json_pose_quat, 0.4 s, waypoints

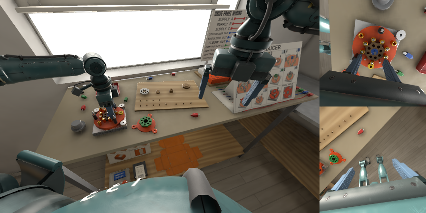R 408 -86 219, 0 0 -100, 0 -100 0, 110. L 406 318 63, 0 0 -100, 85 53 0, 60. Base. Camera 109 22 426, 71 19 -68, 26 -97 0
{"right": {"position": [0.408, -0.086, 0.219], "rotation": [0.000, -1.000, 0.000, 0.000], "gripper": 0.110}, "left": {"position": [0.406, 0.318, 0.063], "rotation": [0.001, -0.484, -0.875, 0.001], "gripper": 0.060}, "base": [0.000, 0.000, 0.000]}

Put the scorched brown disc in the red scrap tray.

{"left": {"position": [0.406, 0.319, 0.046]}, "base": [0.000, 0.000, 0.001]}
